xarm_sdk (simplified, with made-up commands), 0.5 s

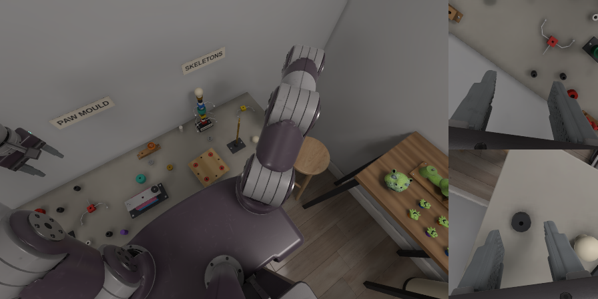R 322 -531 79, -1 1 -100, -59 81 1, 46. L 466 296 338, 1 -1 -100, -48 88 -1, 58. Base. Camera -4 -35 888, 37 -23 -90, -53 -85 0
right.set_servo_cartesian([321.6, -530.9, 79.1, 179.3, -0.3, -144.0])
right.set_gripper_position(415)
left.set_servo_cartesian([466.4, 295.6, 338.4, -179.5, 0.2, -151.2])
left.set_gripper_position(526)
base.move(0.0, 0.0, 0.0)

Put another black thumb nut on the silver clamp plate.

right.set_servo_cartesian([323.0, -533.0, 62.0, 179.9, -0.4, -143.8])
left.set_servo_cartesian([466.3, 296.6, 338.0, -179.5, 0.1, -151.2])
